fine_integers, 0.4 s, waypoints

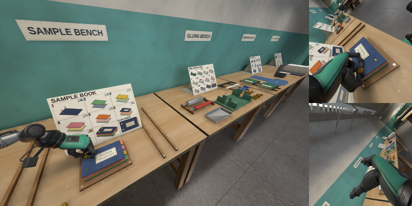R 202 -319 1459, 90 44 8, 41 -89 20, 96, tips 15 -12 123, 21 106 124, 4 106 125, -13 107 122, -28 104 102. L 445 269 868, 1 -1 -100, -34 94 -1, 3, tips 7 -34 107, 28 -59 109, 6 -45 70, -10 -42 62, -21 -40 56. Base. Camera 140 -9 1336, 85 -9 -53, -10 -100 1
20205,-31898,145895,-19079,-6447,-21636,9600,1496,-1204,12306,2111,10565,12424,395,10633,12532,-1254,10669,12162,-2814,10436,10223,44489,26931,86759,-5482,30876,-196,300,730,-3392,10688,2839,-5928,10855,631,-4457,6957,-1003,-4179,6174,-2121,-4038,5586,0,0,0

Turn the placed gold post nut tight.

20239,-31879,145898,-19082,-6448,-21634,9600,1492,-1200,12307,2112,10562,12425,393,10631,12533,-1256,10666,12164,-2816,10434,10224,44509,26954,86709,-5445,30888,-204,1112,1714,-2904,10607,1923,-6604,10760,627,-4462,6886,-1007,-4174,6167,-2080,-4043,5603,4,-9,4
